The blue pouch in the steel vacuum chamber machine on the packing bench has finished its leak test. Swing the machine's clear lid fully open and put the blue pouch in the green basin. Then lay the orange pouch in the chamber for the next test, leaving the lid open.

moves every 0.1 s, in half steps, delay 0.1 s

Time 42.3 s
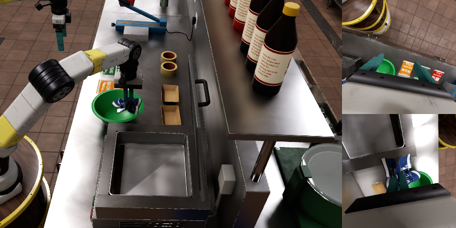C541 R473739531500600500400500498007e422658458 L395707592494600505492494600100e327645536

R453500597e515528564 L529544526503536504500
R453502597 L528542528503536504500
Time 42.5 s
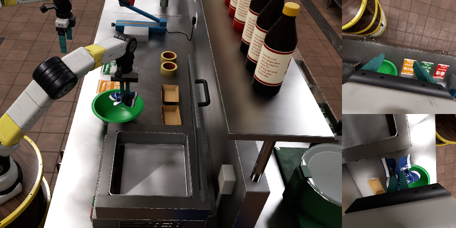C541 R468739542500600500400500498007e423660465 L399713595494600507506493600096e330647538

R455506596 L528542528503536504500
R456514594 L528544528504536502496
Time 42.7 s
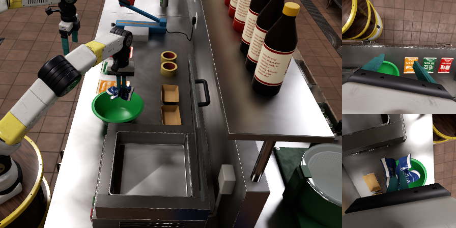C541 R463740553500600500400500498007e424663472 L402717599493599509520493598096e333649541

R459534585 L531544527501536503500
R462556575 L531542527501536503500
